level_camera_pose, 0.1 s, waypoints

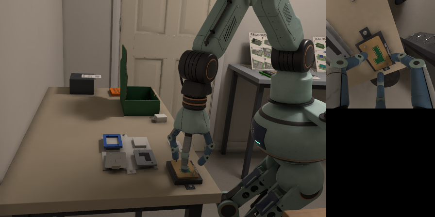R 97 392 753, 0 100 -2, 71 -2 -71, 60, tips 0 -42 147, 31 18 147, -31 18 147. Camera 439, 3 32 95, 100 -8 0
R524598438500600498571498429060t500500500i500500500m500500500

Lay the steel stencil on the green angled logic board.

R524595438500600499571499429057t500506500
